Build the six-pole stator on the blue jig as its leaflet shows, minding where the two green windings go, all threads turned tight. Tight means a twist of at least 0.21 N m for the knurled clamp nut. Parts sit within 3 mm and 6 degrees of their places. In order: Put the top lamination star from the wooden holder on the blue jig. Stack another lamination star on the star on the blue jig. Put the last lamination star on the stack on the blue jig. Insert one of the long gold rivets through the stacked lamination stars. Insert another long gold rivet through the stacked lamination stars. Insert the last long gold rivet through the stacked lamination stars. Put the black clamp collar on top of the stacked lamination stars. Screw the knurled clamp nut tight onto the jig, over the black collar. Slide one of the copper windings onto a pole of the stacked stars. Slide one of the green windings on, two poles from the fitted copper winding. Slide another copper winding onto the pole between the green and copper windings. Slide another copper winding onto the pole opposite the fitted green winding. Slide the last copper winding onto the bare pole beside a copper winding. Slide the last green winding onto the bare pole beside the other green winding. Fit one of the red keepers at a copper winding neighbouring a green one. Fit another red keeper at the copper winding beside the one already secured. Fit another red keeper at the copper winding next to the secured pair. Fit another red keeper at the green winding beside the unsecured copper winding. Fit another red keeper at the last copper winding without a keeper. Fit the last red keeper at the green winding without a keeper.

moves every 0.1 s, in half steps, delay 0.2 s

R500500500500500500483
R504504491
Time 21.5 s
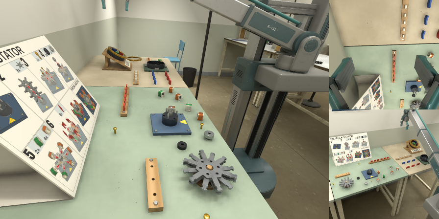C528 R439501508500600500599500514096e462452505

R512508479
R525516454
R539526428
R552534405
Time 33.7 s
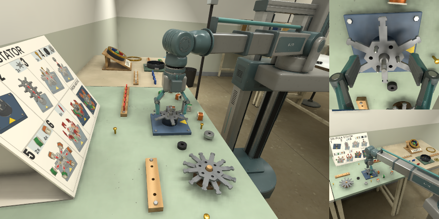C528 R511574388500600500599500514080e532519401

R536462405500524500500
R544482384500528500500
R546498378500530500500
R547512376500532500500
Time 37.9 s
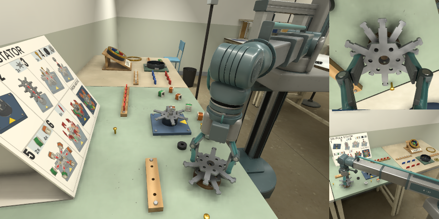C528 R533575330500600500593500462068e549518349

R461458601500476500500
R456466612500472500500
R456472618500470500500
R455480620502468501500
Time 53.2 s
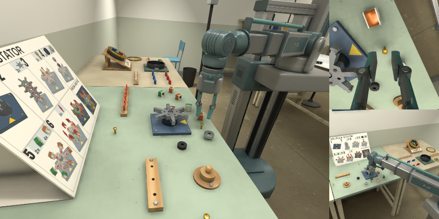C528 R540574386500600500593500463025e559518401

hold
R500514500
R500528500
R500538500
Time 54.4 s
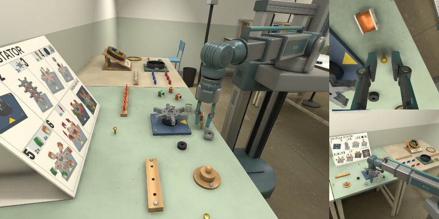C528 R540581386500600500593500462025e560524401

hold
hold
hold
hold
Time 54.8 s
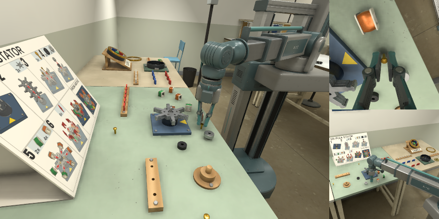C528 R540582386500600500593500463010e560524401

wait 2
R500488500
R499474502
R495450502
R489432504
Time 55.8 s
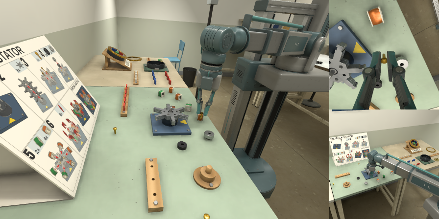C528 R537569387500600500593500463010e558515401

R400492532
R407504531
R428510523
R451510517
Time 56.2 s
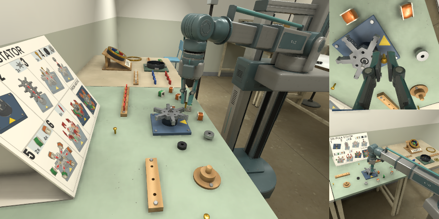C528 R522564392500600500593500463010e545509405

R474508508
R487504505
hold
hold
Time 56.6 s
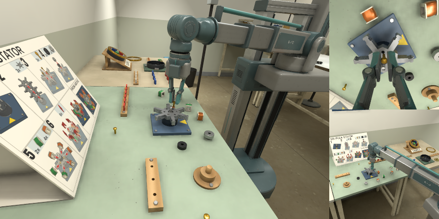C528 R514566394500600500593500463010e535511407

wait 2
R502504501499502497500
R502508501496502494500
R500510500
R500512500498500495500
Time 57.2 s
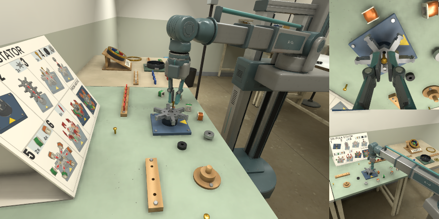C528 R513566395501600500593499462010e535511407

R500512500
R500512500
R500510500
R500510500
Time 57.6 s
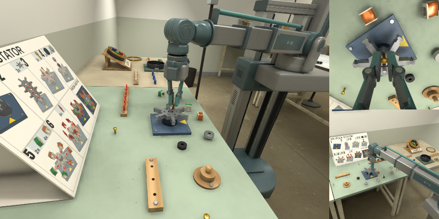C528 R513568395503600498592496462010e533513408

R500510500
R500512500
R500512500
R500512500
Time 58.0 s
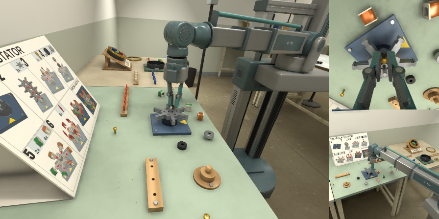C528 R513570395504600498592496462010e533514408

hold
hold
hold
R500500500502500501510
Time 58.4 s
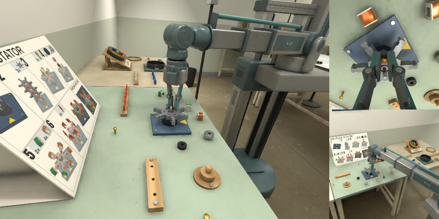C528 R513572395504600498592496462010e533516408

hold
hold
R500502500
hold
hold
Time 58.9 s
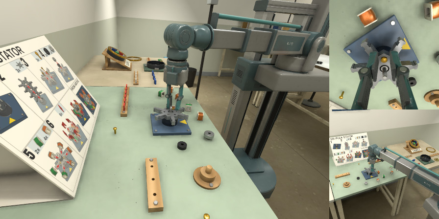C528 R513572395503600499592497462020e533516408

R500488500
R500470500
R498448499
R491436496500500500504
R468444483500504500500
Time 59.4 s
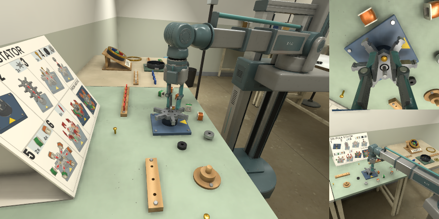C528 R513570395503600499592497462020e533514408

R443462470500508500500
R418488454499512502500
R401510442499516502500
R393528435501518503500
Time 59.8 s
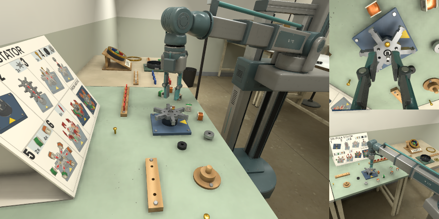C528 R509561392503600499592497460024e529506405

R391536431501518503500
R390542433501518503500
R390544437501518503500
R394544443501516503500
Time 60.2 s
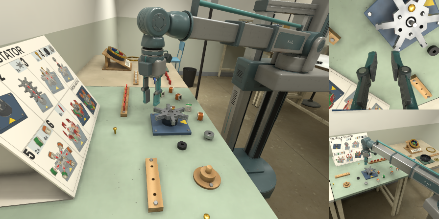C528 R491564382502600499587498452024e512508395

R402540449501516503500
R422534463501512503500
R444526477499510502500
R470516489
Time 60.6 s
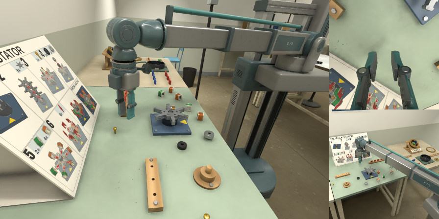C528 R473571372501600500582499443024e494515385

hold
R496502498500500500500
hold
hold
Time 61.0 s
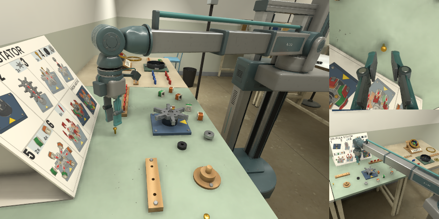C528 R466575369500600500580500439024e487518382

hold
R500512500
R500526500
R500538500
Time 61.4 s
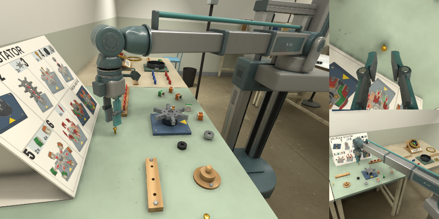C528 R466575369500600500580500440024e487518382

R500538500
R500526500
hold
hold
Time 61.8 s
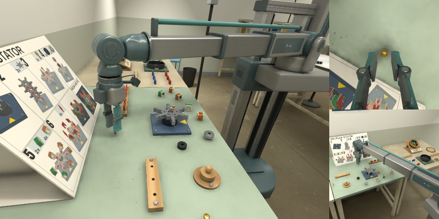C528 R466581369500600500580500440024e487523382

R500500500500500500476
hold
hold
hold
hold
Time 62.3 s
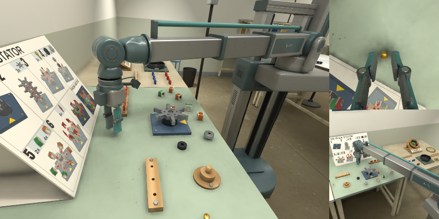C528 R466581369500600500580500440022e487524382

hold
hold
hold
R500486500
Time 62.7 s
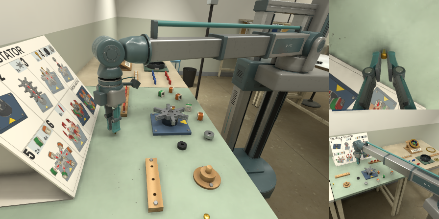C528 R466581369500600500580500440010e487524382

R500472500
R504456502500502500500
R511448505500504500500
R533444515500516500500
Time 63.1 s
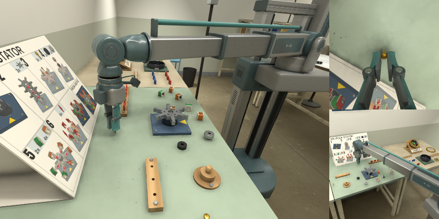C528 R466579369500600500580500440010e487522382

R556446527500530500500
R583452540500546500500
R600460550500556500500
R610470554500562500500
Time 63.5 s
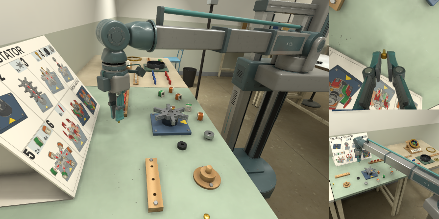C528 R470570371500600500575500433010e492514384

R613480555500564500500
R608492553501564498500
R599502549501562498500
R576508536501550498500
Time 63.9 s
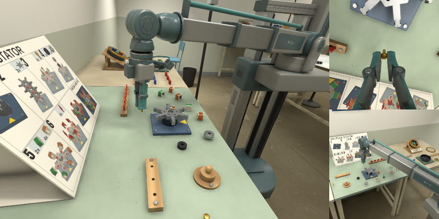C528 R488564380500600500547500412010e510509393

R554512526500536500500
R529510513500520500500
hold
hold
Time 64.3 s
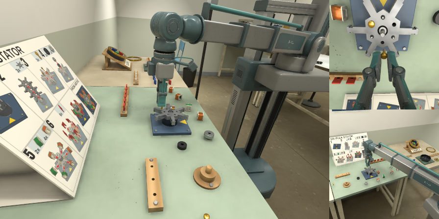C528 R503565387500600500518500402010e524510399

R500500500
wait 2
R500502500503500499500
R500506500504500500500
R500510500504500500500
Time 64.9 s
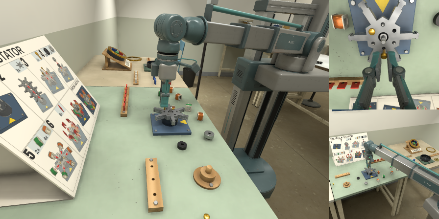C528 R504566387500600500514500401010e526510400

R500510500
R500510500
R500510500
R500512500
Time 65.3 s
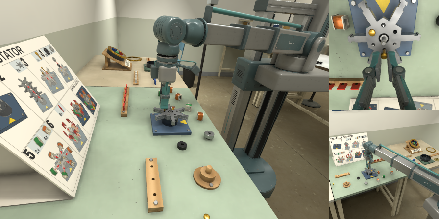C528 R504567387500600502514502401010e525512399

R500512500
R500512500
R500512500
R500512500
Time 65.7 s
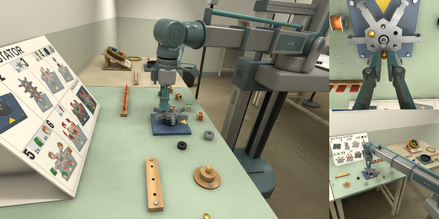C528 R504569387500600502514502401010e525513399

R500512500
R500510500
hold
hold
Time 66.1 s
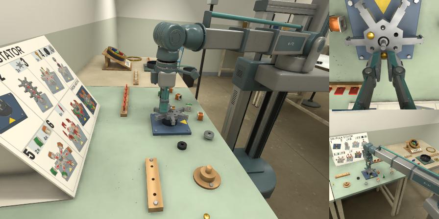C528 R504571387500600502514502401010e525515399

hold
R500500500500500500510
hold
hold
hold
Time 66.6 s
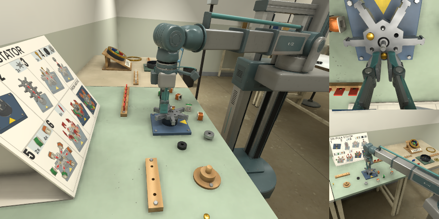C528 R504572387500600502514502401011e525516399

hold
hold
R500486500
R500470500
R501452498
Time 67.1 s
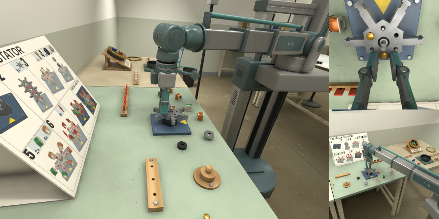C528 R504572387500600502514502401020e525516399

R504444491500502500504
R508450467500508500500
R516466439500514500500
R524484408500524500500
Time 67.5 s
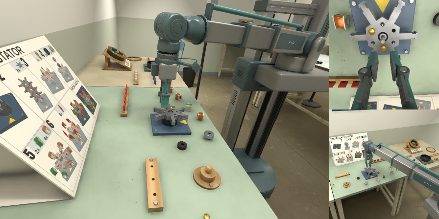C528 R504564386500600502513502401022e526510399

R530498389500532500500
R533510377500540500500
R535516373500546500500
R533522372497548501500
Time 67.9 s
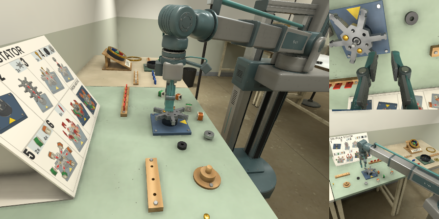C528 R508561374500600502501502400024e528506387

R535524373497550501500
R535526373497550501500
R536526371498550499500
R536526371498550499500
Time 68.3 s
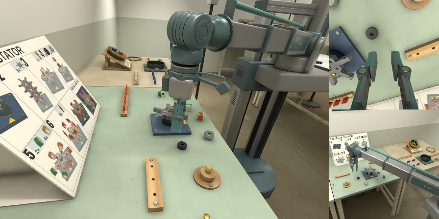C528 R514565349500600502470502405024e532509367

R535526373498550499500
R535526373497550501500
R534526375497548501500
R532524381499542502500
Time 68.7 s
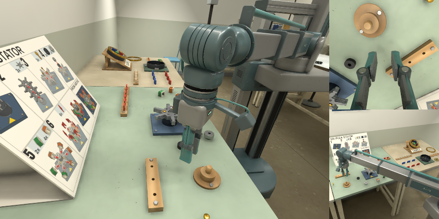C528 R520569327501600501443501418024e536513347

R530522390500536500500
R524516412500528500500
R517510438498518499500
R509504465497510501500
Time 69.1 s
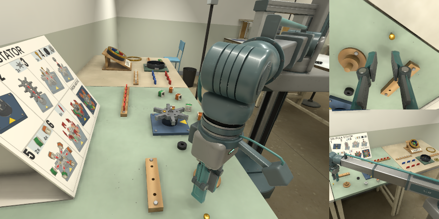C528 R525573307500600501425501434024e540517328

hold
hold
hold
R500514500
